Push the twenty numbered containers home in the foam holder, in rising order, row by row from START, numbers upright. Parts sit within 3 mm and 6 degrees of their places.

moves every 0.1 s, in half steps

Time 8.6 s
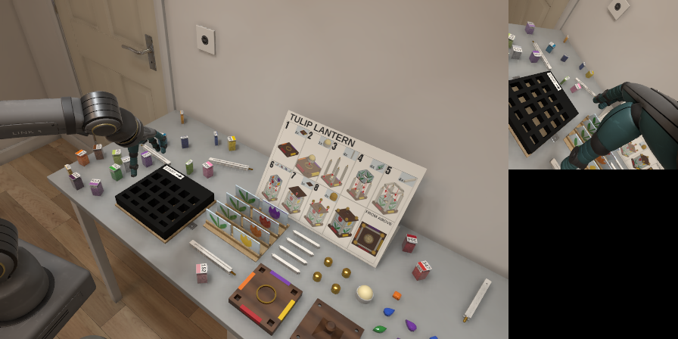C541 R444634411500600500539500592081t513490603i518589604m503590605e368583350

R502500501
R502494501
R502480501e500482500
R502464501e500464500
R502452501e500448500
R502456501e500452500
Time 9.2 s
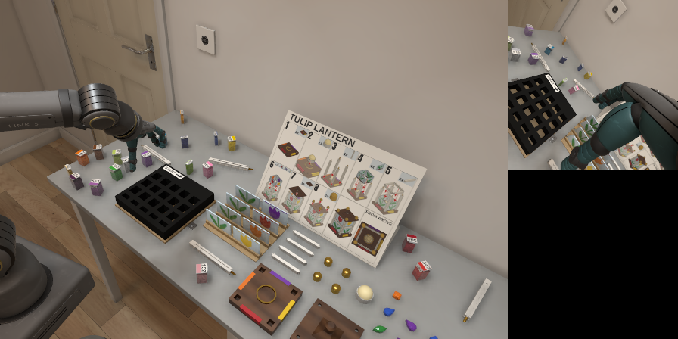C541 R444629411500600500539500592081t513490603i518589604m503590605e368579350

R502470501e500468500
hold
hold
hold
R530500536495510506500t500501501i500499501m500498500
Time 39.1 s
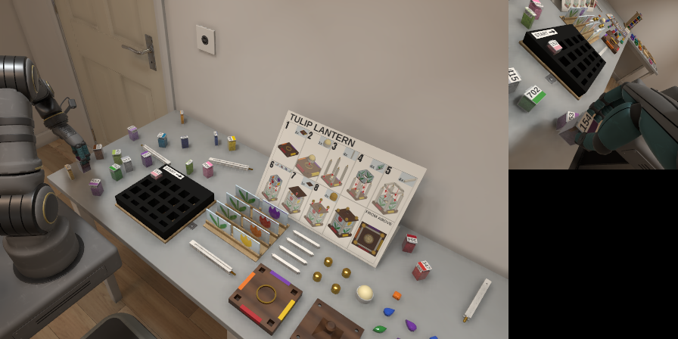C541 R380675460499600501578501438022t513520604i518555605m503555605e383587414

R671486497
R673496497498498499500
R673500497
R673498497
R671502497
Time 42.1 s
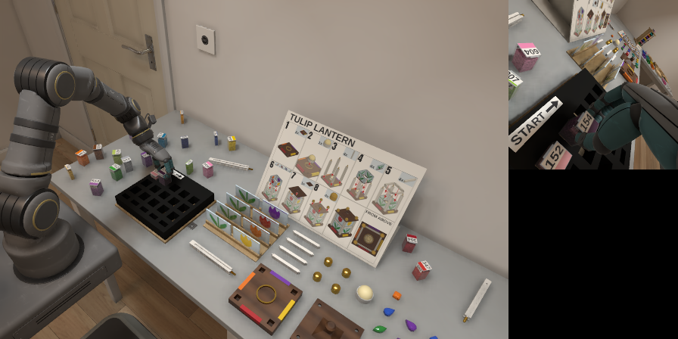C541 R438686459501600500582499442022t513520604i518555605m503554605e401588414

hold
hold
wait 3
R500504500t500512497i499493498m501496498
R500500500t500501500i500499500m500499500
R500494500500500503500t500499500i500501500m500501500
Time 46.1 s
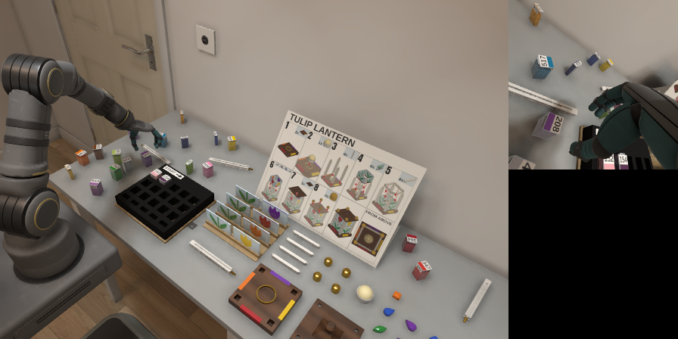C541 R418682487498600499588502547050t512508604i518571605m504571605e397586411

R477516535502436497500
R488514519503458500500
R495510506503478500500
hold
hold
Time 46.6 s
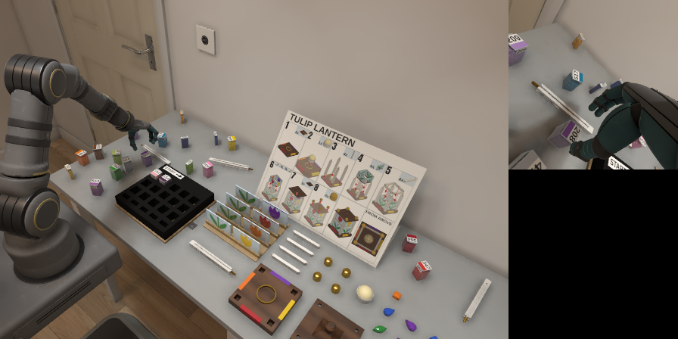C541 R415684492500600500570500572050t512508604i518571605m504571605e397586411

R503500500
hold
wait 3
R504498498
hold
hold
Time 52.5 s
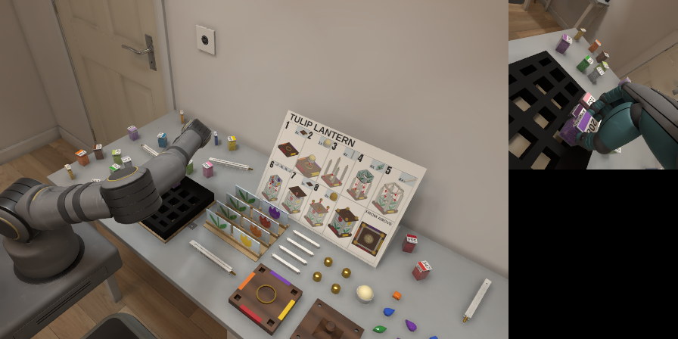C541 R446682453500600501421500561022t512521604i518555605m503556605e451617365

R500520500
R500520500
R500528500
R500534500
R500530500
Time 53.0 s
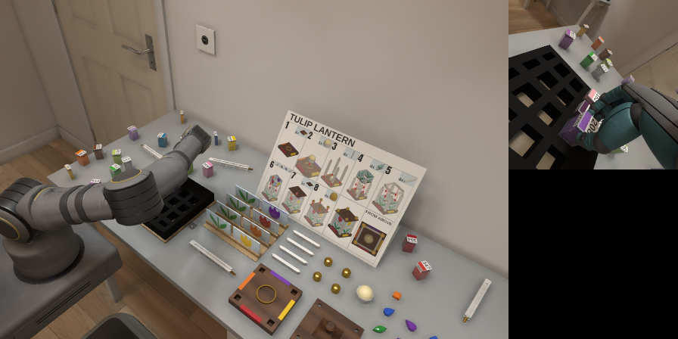C541 R446686453500600501421500561022t512521604i518555605m503555605e451619366

hold
R501518498500500500500
R501514498
hold
hold
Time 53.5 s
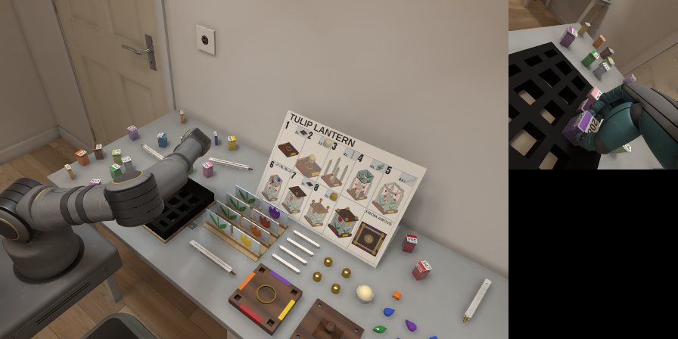C541 R446688453500600501421500561022t512520604i518555605m503555605e451620366

R500504500t502512497i500493498m500496499
R500498500t501500500i500499500m500499500
R500494500t500499500i500501500m500501500
R500486500t500499500i500502500m500502500
R505474497t500499500i500502500m500503500
R511466493t500498500i500503500m500503500
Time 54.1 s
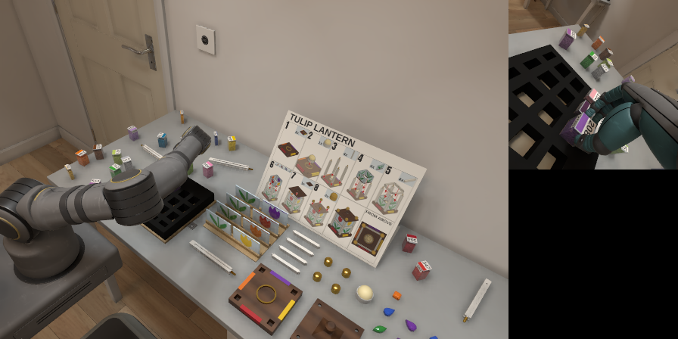C541 R446685453500600501421500561028t512518604i518558605m503558605e451619366

R522470482t500493500i500508500m500508500
R531486474499500502500t500495500i500508500
R527504475
R517522485
R507532495t501500500e507522498
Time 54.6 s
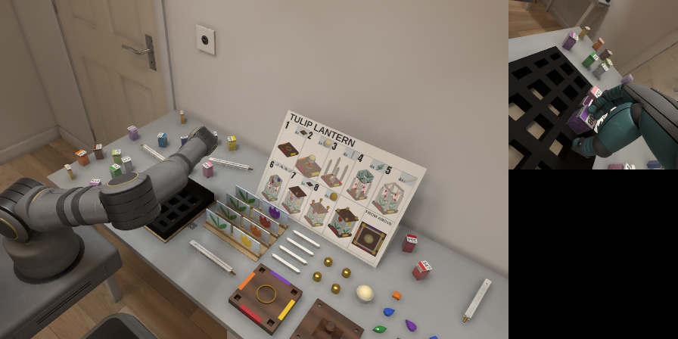C541 R450684449500600501421499561040t512513604i518565605m503565605e451618363

R503538500
R503550500
R503556500m500501501
R503548500
Rm500502502
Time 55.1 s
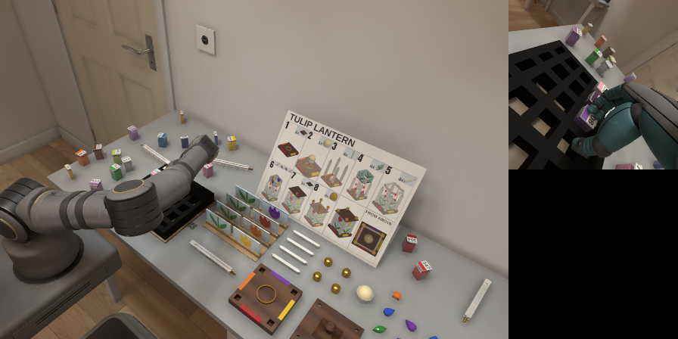C541 R450690449498600502421498561040t513513604i518565605m503565604e452622363

Ri500501501
hold
hold
R500504500t500495500i500507501m501508502
R498484506495502496500i499508501m501509502
R478460531494508495500t500496500i499508501m501510502
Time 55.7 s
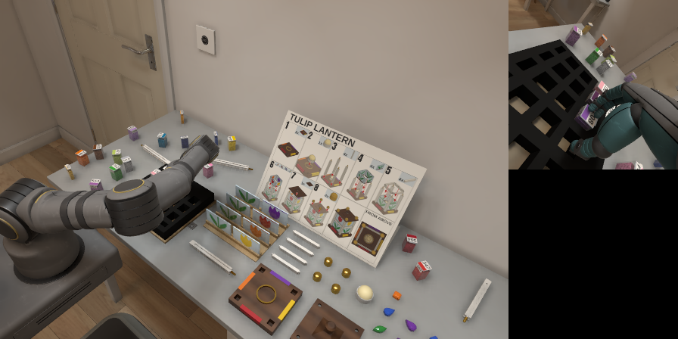C541 R451689449499600501421498562050t513509604i517571606m504571606e452622363

R454440565495518493500i500504500m500508501
R428444601493538492500i500499500m500499499
R410466627492558491500m499496499
R400486640491574493500i500498500
R396496645491582493500
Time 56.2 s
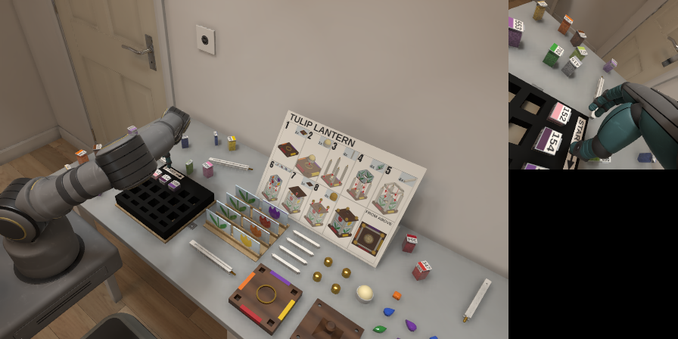C541 R435681471504600494446507584051t513508604i517571606m503571606e447608377

R395498646492586497500
R396498648495588496500e373426655
R396496648500588497500
R399494647504588498500
R399492647508588499500
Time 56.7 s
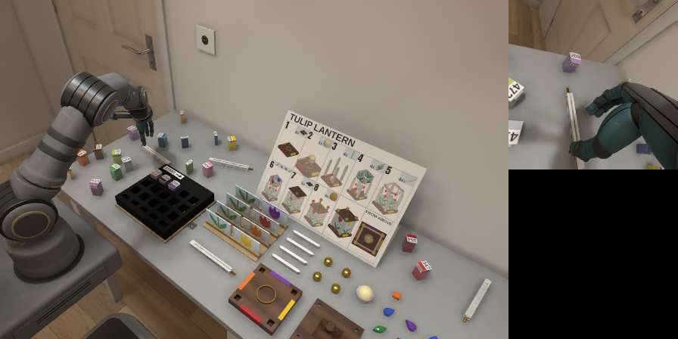C541 R414682500499599488504512599051t513508604i517571606m503571606e422594408

R398492646512588497500
R400496640515588494500
R407502631515584491500
R426512600515570491500
R450518567512554491500
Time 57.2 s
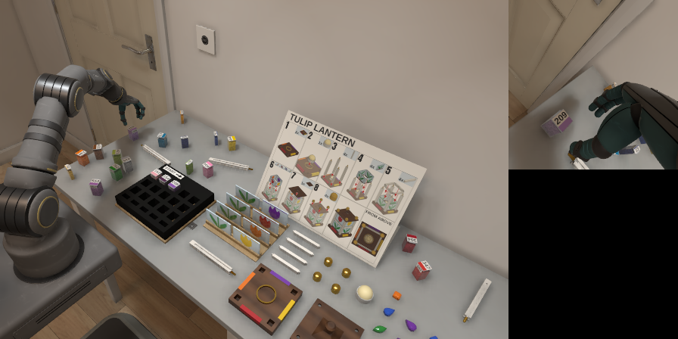C541 R396682527498600497558504582051t513508604i517571606m503571606e394605430

R474518533508532493500
R492510514
hold
hold
hold
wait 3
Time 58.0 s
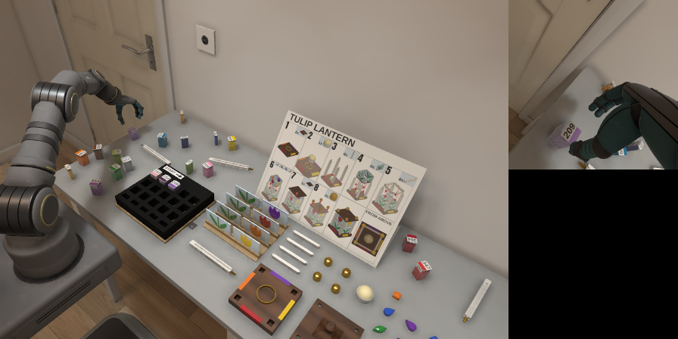C541 R393684530500600499566500576051t513508604i517571606m503571606e389612434

R502500497
hold
hold
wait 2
R501520498502502501500t500505500i500497499m500495499
R502540497
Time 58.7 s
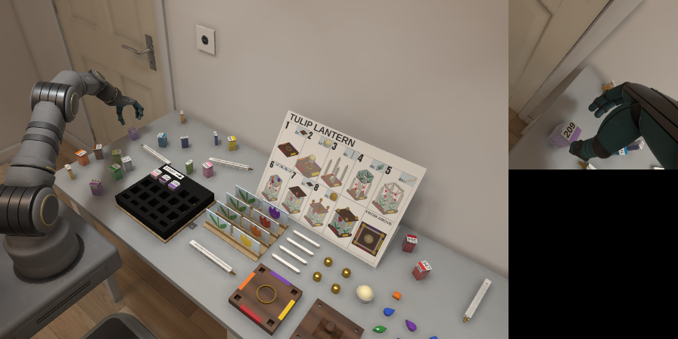C541 R394686529500600500566500575046t513510604i517569605m503568605e389612434

R502554497t500505500i500496500m500495500e503524510
R501552498t500504500i500495500m500495500
R501540498t500504500i500495500m500495500
R501526498t500504500i500495500m500495500
R501514498t500504500i500495500m500495500
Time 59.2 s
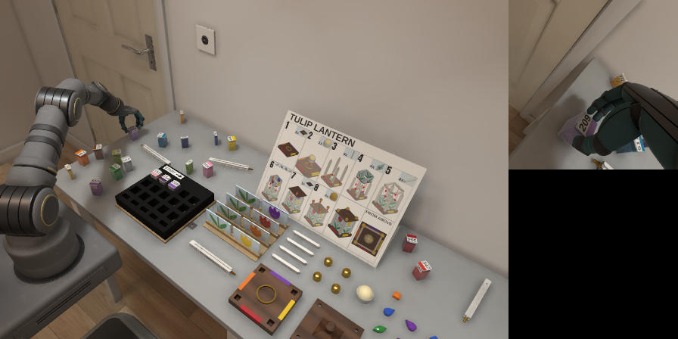C541 R394694529500600500566500575035t513515604i517563605m503562605e389616436

Rt500504500i500495500m500495500
Rt500504500i501495500m500495500
Rt500504500i501495500m500495500
Rt500504500i500495500m500495500
Rt500499500i500497500m500501500
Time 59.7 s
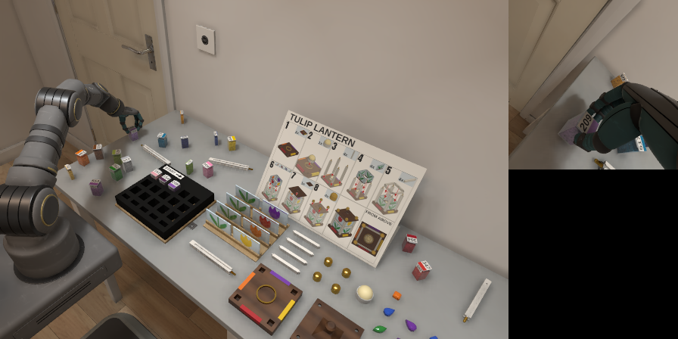C541 R394695529500600500566500575025t513519605i518556606m503556606e389617436

R501488498t500509498i499495499m500498499
R501472498t501519495i499491497m501495498
R504440498500502500500t502525492i499487495m501492497
R508400493500508500500t502523493
R526388467500522500500i500485495m500490497
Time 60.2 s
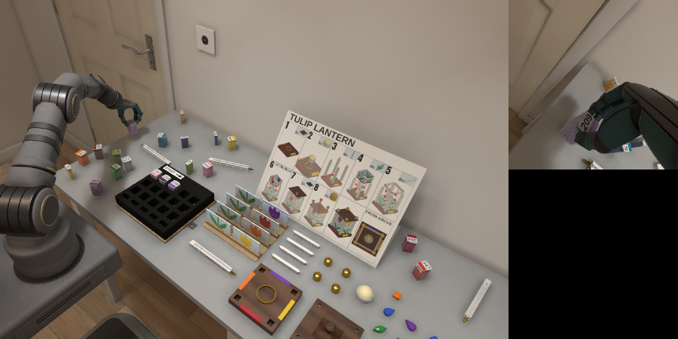C541 R394685529500600500568500574022t513521604i517556605m504556605e389613434

R555404427500540500500
R582438389500554500500m500491497
R600468367500564500500
R606488359498568499500
R608496356497572500500
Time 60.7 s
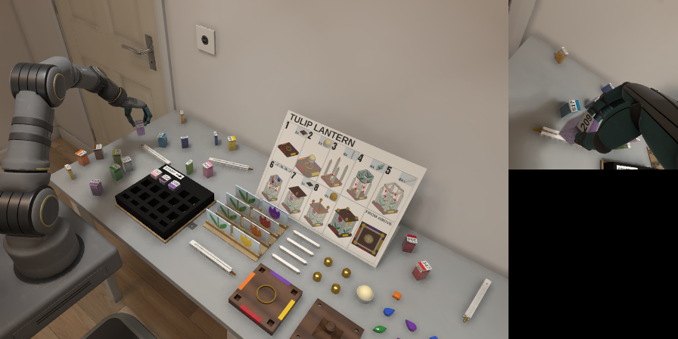C541 R411674506500600501591500542022t513521604i518555605m503555605e390595422

R608500356497572500500
R610500355499572502500e522456446
R610500355498570499500e524462450
R610500355498570499500
R610500355498572499500
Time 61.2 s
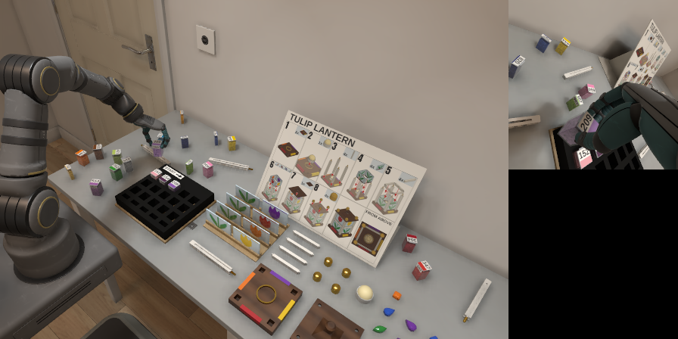C541 R432674477500600501600500494022t513521604i518555605m503555605e394586411

R607502355498572499500t502523492
R604504358500572500500
R601508363499570502500
R585516386499562502500
R560526420497550500500
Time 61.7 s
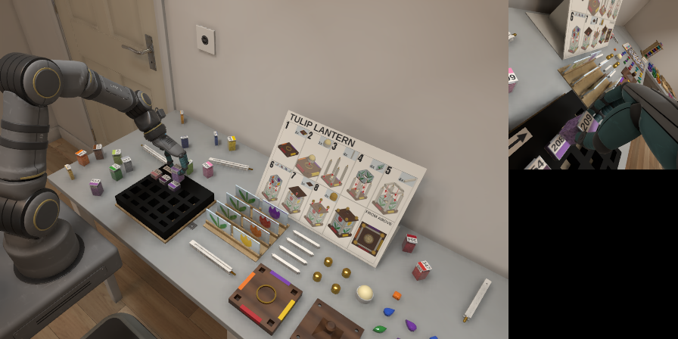C541 R452676450499600501586501448022t513521604i518555605m503555605e399582405

R535526456498534499500
R516518480
hold
R502502497
hold
hold
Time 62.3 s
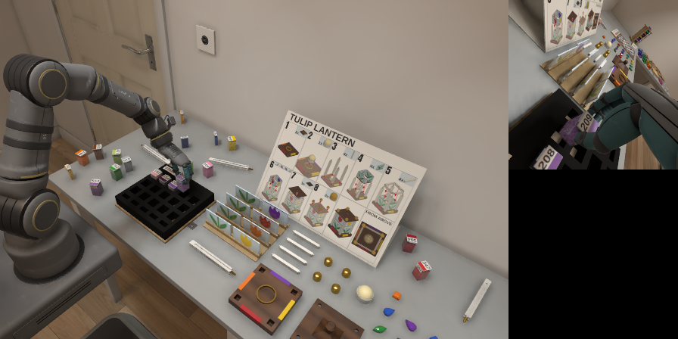C541 R455679446500600500579500439022t513521604i518555605m503555605e401584407

hold
hold
hold
R499500502
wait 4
R504512498496498502500
R504524498495496503500
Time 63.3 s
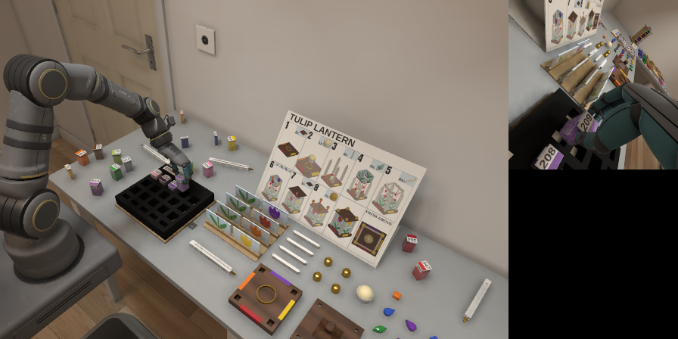C541 R455679446500600500580500439022t513521604i518555605m503555605e401584407

R504530498
R503526500
R501522498500498500500
R501520498
R500526500
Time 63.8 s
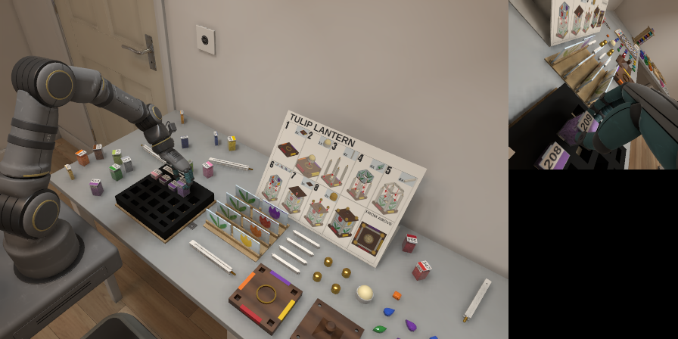C541 R455685446499600498581500441022t513521604i518555605m503555605e402586410

R500534500
R500530500
hold
hold
hold
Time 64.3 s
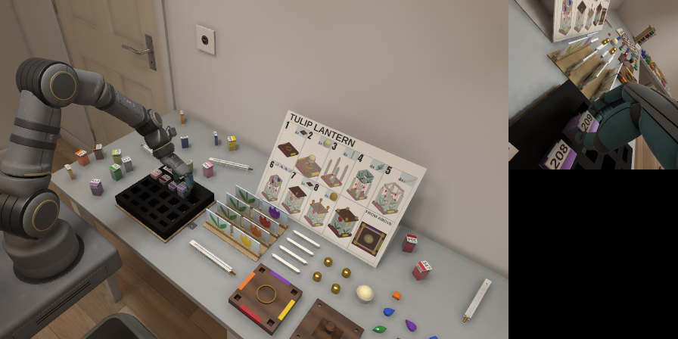C541 R455688446499600498581499441022t513521604i518555605m503555605e402588412

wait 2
R502502501t501512497i500493498m500495498
R502498501t499500500i500499500m500499500
R502492501t500499500i500501500m500501500
R500486500503500502500t500499500i500502500m500502500
R498472503505500504500t500499500i500502500m500502500
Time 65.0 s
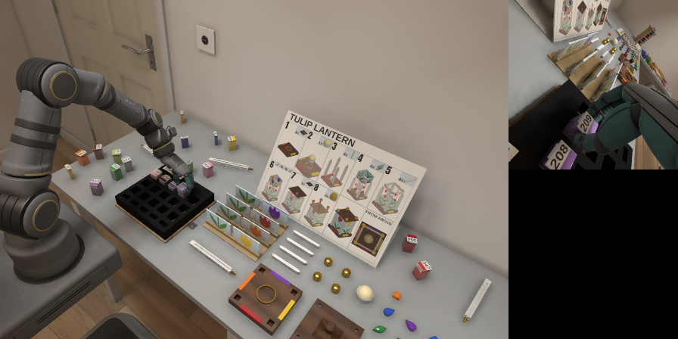C541 R455688446499600498581500441026t513519604i518557605m503557606e402587412

R492462507508500506500t500498500i500502500m500502500
R482468516509500507500t500493500i500508500m500509500
R473484525511500509500t500494500
R475504521t500496500i500505500m500506499
R484520513
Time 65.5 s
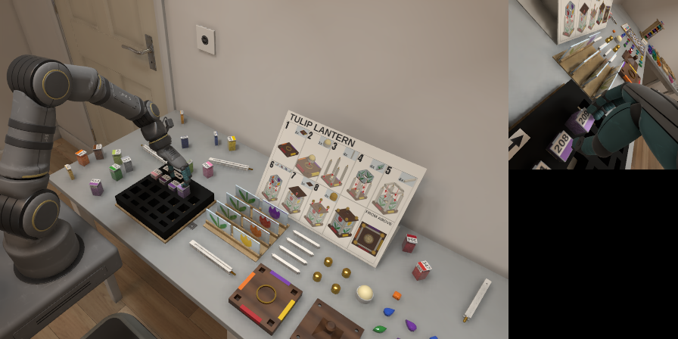C541 R451683450494600504581507441040t513513604i518565605m503566606e401585408

R495528503
R500532500
R500538500
R500544500m500500501
hold
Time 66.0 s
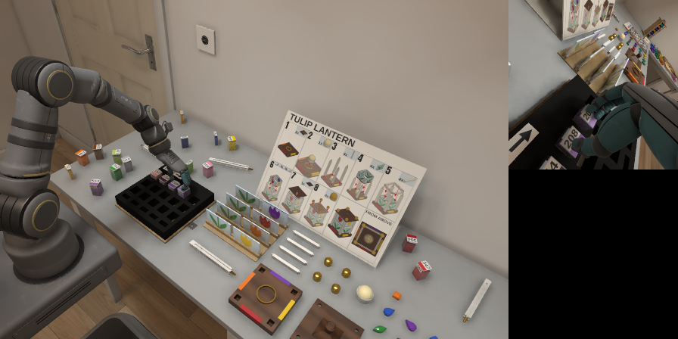C541 R451688450495600505581507441040t512513604i518565605m503566604e402587411

R500528500i499501500
hold
Ri499502501
Ri499503501m501501502
hold
R497506500t500496500i499509501m501507502
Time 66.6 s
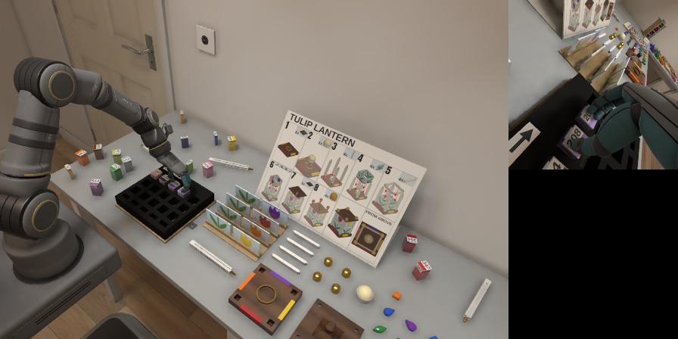C541 R451689450496600504581506441039t513512604i518564605m503565605e402587412

R497486500i499510501m501509502
R500466500t500496500i499511501m501509502
R504448498i500507500m501508501
R501448498i501499500m500500499
R501466498i501496499m499497498
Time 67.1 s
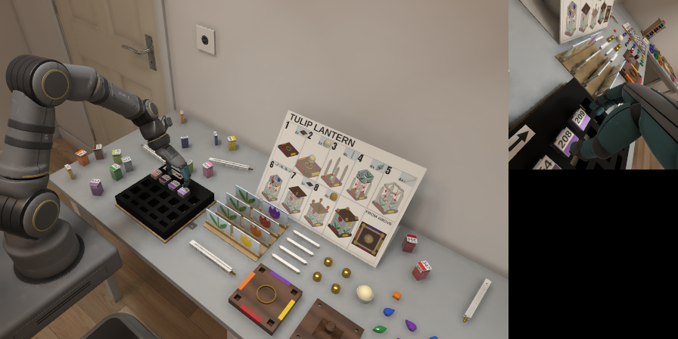C541 R450682450494600505581508441053t512508604i517574606m504573606e401585408

hold
hold
Ri500499500m500499500
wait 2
B500496500
B500490500
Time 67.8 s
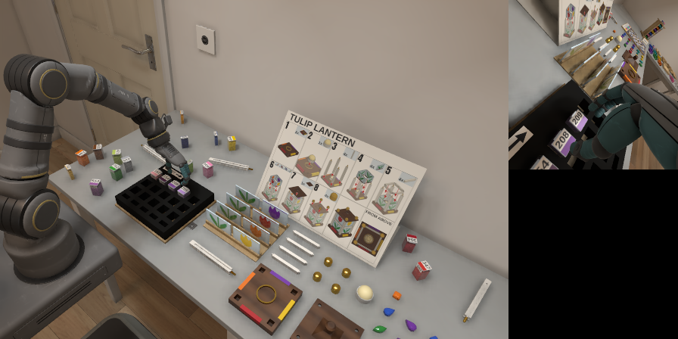C541 R451681450494600505581508441050t512508604i518570605m503570605e401584407

B500482500
B500474500
B500466500
B500459501
B500453501
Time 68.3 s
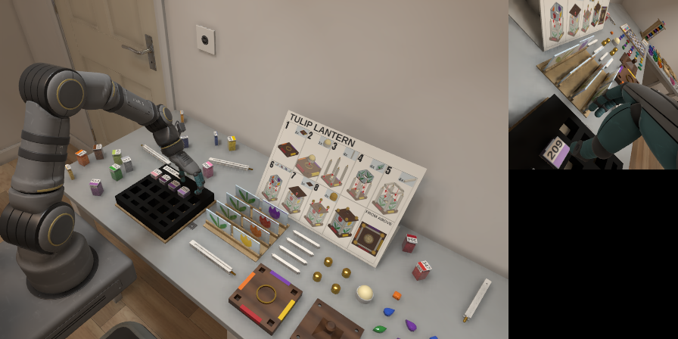C541 R464681440494600505581508442050t512508604i518570605m503570605e412584398

B500448500
B500442500
B500437500
B500432501
B500429501
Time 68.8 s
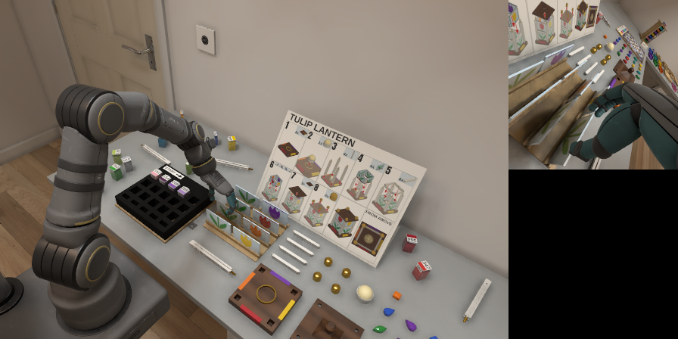C541 R488681421494600505581508442050t512508604i518570605m503570605e436584380

B500427501
B500425500
B500424500
B500423501
B500423501
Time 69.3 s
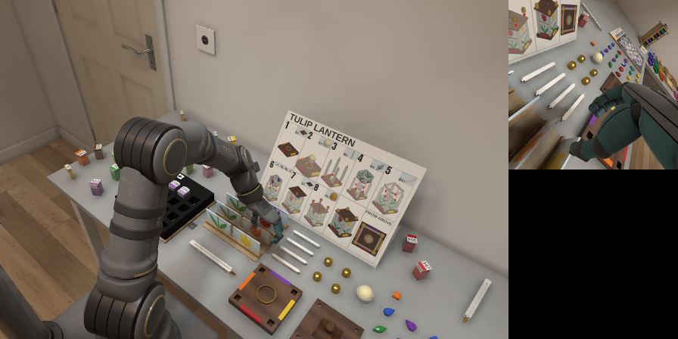C541 R519681397494600505581508442050t512508604i518570605m503570605e466584357

B500425501
B500427500
B500430501
B500434501
B500438501
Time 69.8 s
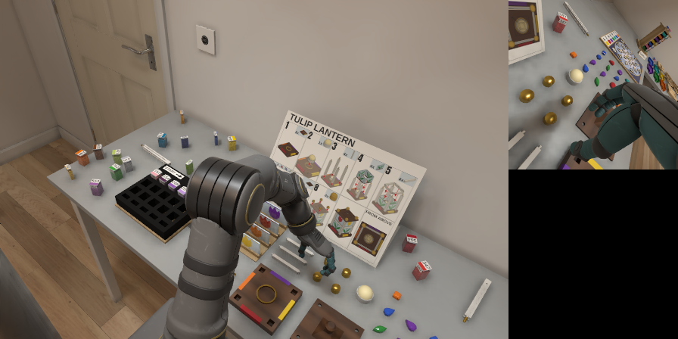C541 R547681376494600505581508442050t512508604i518570605m503570605e495584334

R499500502 B500443500
B500449500
B500455500
B500461500
B500468500
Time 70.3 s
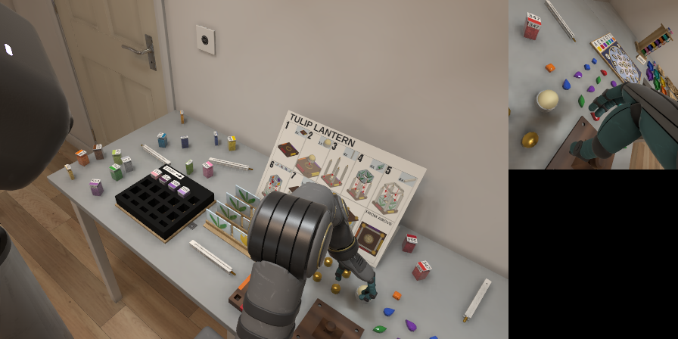C541 R566681361494600505581508442050t512508604i518570605m503570605e515584319

B500476500
B500484500
B500492500
hold
hold
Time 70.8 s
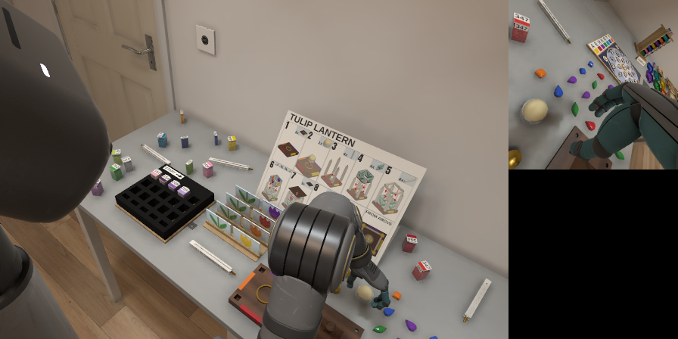C541 R571681358494600505581508442050t512508604i518570605m503570605e521584314

hold
hold
R503500500500498500500
R509498507502488501500
R522496517502474504500
R543496536504454508500
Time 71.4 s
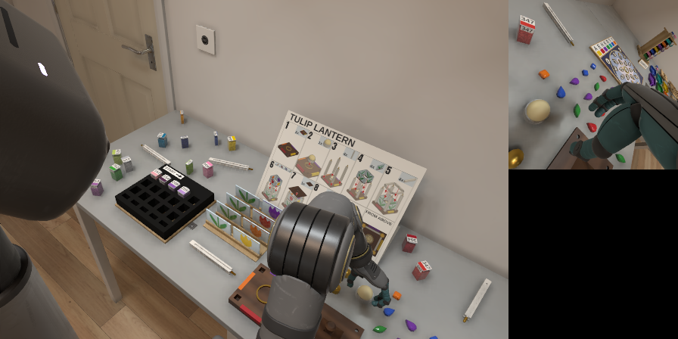C541 R572681359493600505584509447050t512508604i518570605m503570605e522584314

R565498554503434510500
R581500569503420510500
R589498578502414507500
R591498582502412504500
R590498583503412500500
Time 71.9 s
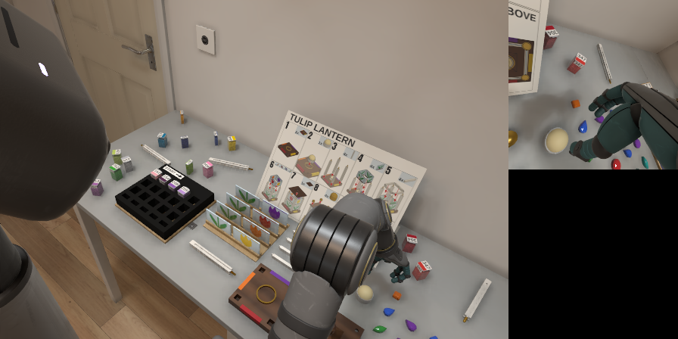C541 R586681372485599500599515496050t512508604i518570605m503570605e530588316

R588498585504412495500
R586498585506412489500
R583500588510412485500
R580500589513412480500
R577500589519412476500
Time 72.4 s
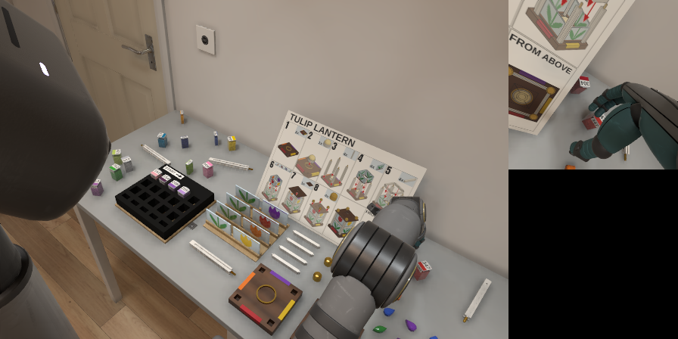C541 R603681390493600495583508555050t512508604i518570605m503570605e546598318

R577500589524412476500
R573506585531412476500
R570510576536416480500
R559518551535430484500
R545520527529450489500
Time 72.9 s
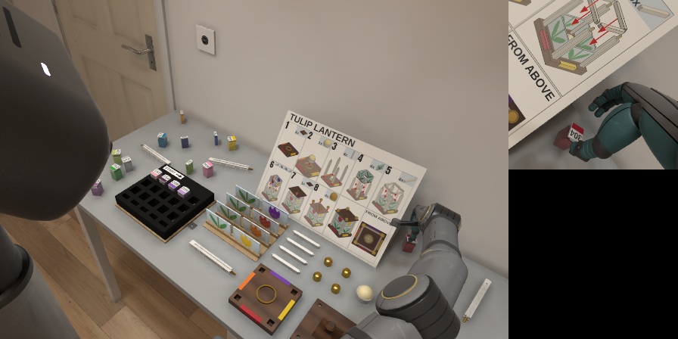C541 R617683408506599514536485592050t512508604i518570605m503570605e565621313

R527518508519470495500
hold
hold
hold
hold
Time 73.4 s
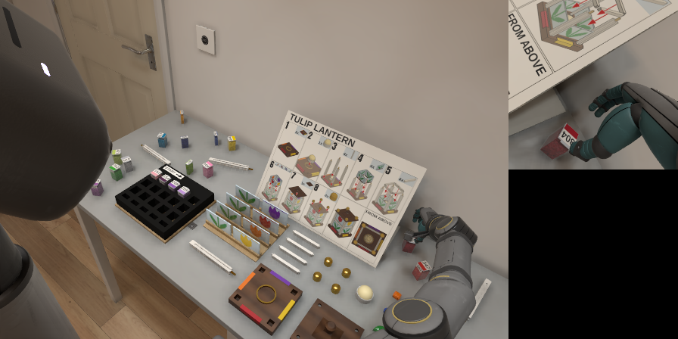C541 R621685409505597523524476594050t512508604i518570605m503570605e568631311

hold
hold
hold
R497498500
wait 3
R501522498t500503500i500497500m500497500
